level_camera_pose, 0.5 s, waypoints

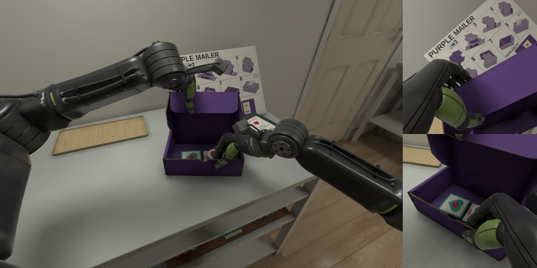R 45 404 387, -52 85 -10, -21 -1 98, 0, tips 14 41 124, 18 54 125, 3 52 125, -13 49 121, -28 52 109. L -29 264 508, 12 95 30, 0 30 -95, 56, tips 15 -11 124, 21 -82 125, 4 -82 125, -13 -83 121, -28 -85 110. Base. Head 13 37. Camera 462, 0 61 79, 100 0 0
R511601347448585490479499598000t500500500i500500500m500500500r500500500l500500500 L493566377512595530500530405056t500500500i500500500m500500500r500500500l500500500 B500500500 E500500

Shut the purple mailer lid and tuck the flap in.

R511601347447584490479499598014t500489500i500511500m500512500r500511500l500510500 L493566377512593534499534406031t500493500i500509500m500509500r501507500l500503499
